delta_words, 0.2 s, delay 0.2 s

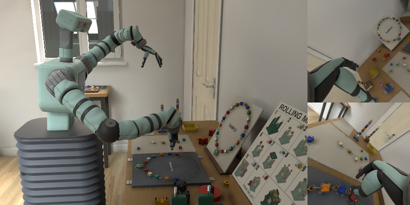R 86 521 1218, 0 100 0, 30 0 95, 13, tips 13 21 104, 13 57 105, 6 36 62. L -14 175 1524, 0 100 0, -100 0 -8, 81, tips 13 10 103, 18 -89 104, 3 -90 105. Base. Camera 567, 0 24 97, 100 1 0

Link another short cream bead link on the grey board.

R left 63 down 1 away 90 cw 4 close 1t500500500i500500500m500500500 L right 0
